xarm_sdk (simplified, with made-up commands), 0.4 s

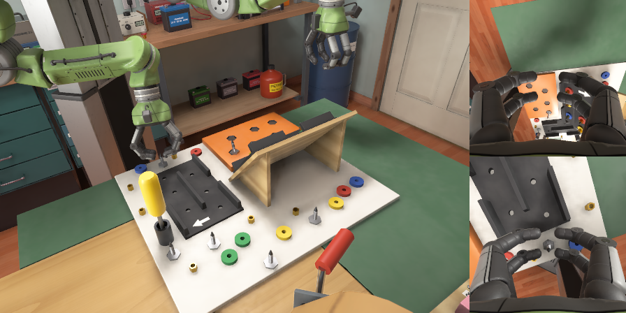R 209 -218 52, 15 -27 -95, -87 -49 0, 18, tips 18 -17 131, 18 17 130, -18 18 131, -18 -18 131. L 585 70 204, 1 0 -100, 65 -76 0, 30, tips 18 23 131, 18 -23 131, -18 -23 131, -18 23 131. Base. Camera 636 -791 529, -29 76 -59, 95 31 -7
right.set_servo_cartesian([208.6, -218.5, 51.6, 179.8, -17.8, -60.6])
right.set_gripper_position(123)
right.move_thumb(18.4, -16.8, 130.6)
right.move_index(18.4, 17.4, 130.4)
right.move_middle(-18.4, 18.1, 130.7)
right.move_ring(-18.4, -18.2, 130.6)
left.set_servo_cartesian([584.9, 69.6, 204.3, 179.8, -0.3, 40.5])
left.set_gripper_position(202)
left.move_thumb(18.4, 22.7, 130.8)
left.move_index(18.4, -23.2, 130.7)
left.move_middle(-18.4, -23.2, 130.7)
left.move_ring(-18.4, 23.2, 130.7)
base.move(0.0, 0.0, 0.0)

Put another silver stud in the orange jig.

right.set_servo_cartesian([207.2, -218.4, 29.4, 179.8, -17.8, -60.6])
right.set_gripper_position(52)
right.move_thumb(18.4, -12.7, 130.6)
right.move_index(18.4, 9.9, 130.4)
right.move_middle(-18.4, 10.4, 130.7)
right.move_ring(-18.4, -10.6, 130.6)
left.set_servo_cartesian([584.6, 69.4, 204.4, 179.8, -0.3, 40.5])
left.set_gripper_position(201)
left.move_thumb(18.4, 22.6, 130.7)
left.move_index(18.4, -22.9, 131.0)
left.move_middle(-18.4, -22.9, 131.0)
left.move_ring(-18.4, 22.9, 131.0)
base.move(0.1, 0.0, 0.0)
